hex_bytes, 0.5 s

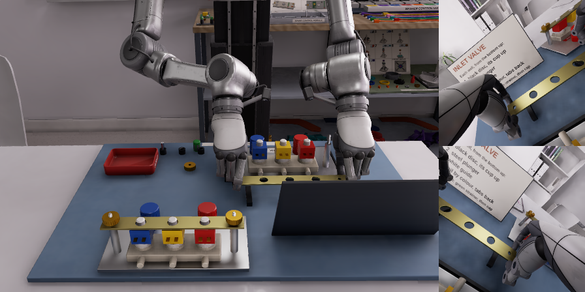R 25 467 683, -1 100 -2, -1 -2 -100, 14, tips 16 30 122, 18 72 123, 7 49 68, -11 46 60. L 253 466 680, 0 100 -2, 1 2 100, 13, tips 16 -30 122, 18 -71 124, 7 -48 68, -11 -46 61. Base. Camera 518, -1 48 88, 100 2 0

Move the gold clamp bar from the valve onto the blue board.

8018099217F3807803FFF8008008008008008008008008008008008007FA7F7925800800800FFF800800800800800800800800800800800800800800800
